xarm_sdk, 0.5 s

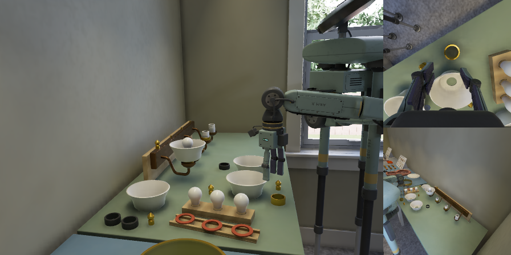R 572 201 94, 0 -1 -100, 84 54 0, 59. Base. Camera 1040 1029 454, -23 -95 -21, -97 25 -5
arm.set_servo_cartesian([572.1, 201.2, 93.9, -179.9, 0.4, 122.6])
arm.set_gripper_position(418)
base.move(0.0, 0.0, 0.0)

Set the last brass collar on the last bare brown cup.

arm.set_servo_cartesian([568.3, 236.0, 56.5, -180.1, 0.1, 122.8])
